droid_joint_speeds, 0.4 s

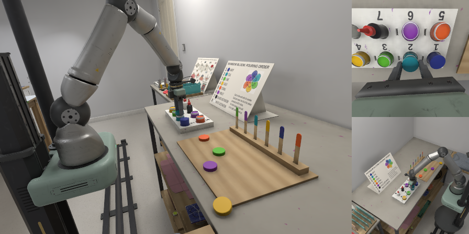R joints -9 32 26 107 -19 45 41, 473 240 75, 0 0 -100, 6 -100 0, 44. Torso joints 493. Base. Camera 208 -686 383, 24 91 -33, 95 -29 -11

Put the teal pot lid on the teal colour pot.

[-0.03, 0.06, -0.03, 0.02, -0.03, -0.07, 0.03, 0.73, 0.000, 0.000, 0.000, 0.000]
